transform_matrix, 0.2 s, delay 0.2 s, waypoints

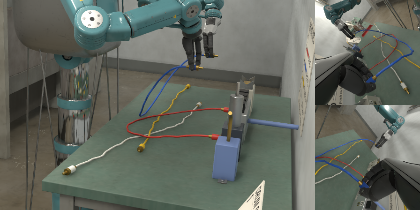R 438 -97 240, 13 2 -99, 4 100 3, 12, tips 14 32 124, 21 59 125, 4 59 125. L 435 263 215, 13 -3 -99, -7 100 -3, 12, tips 15 -32 124, 21 -59 125, 4 -60 125. Base. Camera 703 -1625 567, -23 93 -29, 97 25 6
right matrix: -0.991 0.044 0.126 0.438 0.048 0.999 0.023 -0.097 -0.125 0.029 -0.992 0.240; gripper: 0.012; thumb: 0.014 0.032 0.124; index: 0.021 0.059 0.125; middle: 0.004 0.059 0.125
left matrix: -0.989 -0.067 0.132 0.435 -0.071 0.997 -0.026 0.263 -0.130 -0.035 -0.991 0.215; gripper: 0.012; thumb: 0.015 -0.032 0.124; index: 0.021 -0.059 0.125; middle: 0.004 -0.060 0.125
base: 0.000 0.000 0.000

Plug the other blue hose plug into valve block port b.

right matrix: -0.993 -0.008 0.121 0.485 -0.003 0.999 0.038 -0.058 -0.121 0.037 -0.992 0.255; gripper: 0.000; thumb: 0.016 0.049 0.118; index: 0.020 0.047 0.121; middle: 0.004 0.053 0.123
left matrix: -0.992 -0.011 0.127 0.482 -0.015 0.999 -0.036 0.252 -0.126 -0.038 -0.991 0.201; gripper: 0.001; thumb: 0.016 -0.047 0.119; index: 0.020 -0.047 0.121; middle: 0.004 -0.056 0.123
base: 0.001 0.000 0.000
